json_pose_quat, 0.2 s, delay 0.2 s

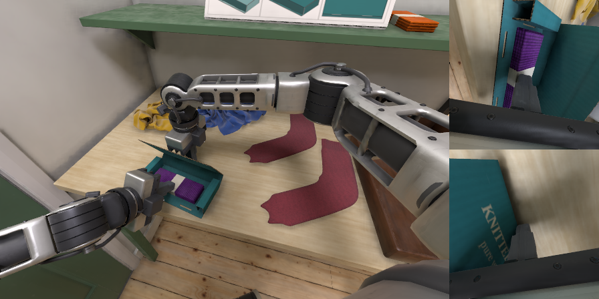R 493 -54 33, 1 -1 -100, 72 -69 2, 0. L 416 22 35, 58 -55 -61, 44 -42 80, 0. Base. Head -18 45. Camera 117 -26 429, 68 -23 -70, -32 -95 0
{"right": {"position": [0.493, -0.054, 0.033], "rotation": [0.008, 0.919, 0.394, 0.004], "gripper": 0.000}, "left": {"position": [0.416, 0.022, 0.035], "rotation": [0.408, 0.824, 0.353, 0.175], "gripper": 0.000}, "base": [0.000, 0.000, 0.000], "head": [-0.323, 0.778]}

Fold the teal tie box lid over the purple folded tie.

{"right": {"position": [0.476, -0.035, 0.041], "rotation": [0.000, 0.918, 0.396, 0.001]}, "left": {"position": [0.417, 0.021, 0.028], "rotation": [0.402, 0.826, 0.357, 0.172]}, "head": [-0.324, 0.777]}
